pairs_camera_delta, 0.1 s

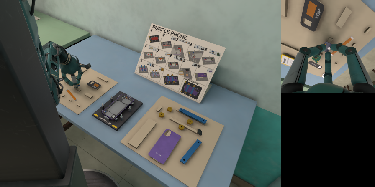R -341 -52 1019, -3 71 71, -58 56 -59, 16, tips 0 -16 153, 15 9 153, -14 8 153. Base. Camera 719, 6 -73 -68

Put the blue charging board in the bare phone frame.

position x=+8 y=-9 z=-19 rotation rx=-0.9 ry=+9.5 rz=+9.5 grip=-14 thumb thumb_x=+0 thumb_y=+4 thumb_z=-2 index index_x=-4 index_y=-3 index_z=-2 middle middle_x=+5 middle_y=-3 middle_z=-2 | base forward=+0 left=+0 turn_left=+0.0
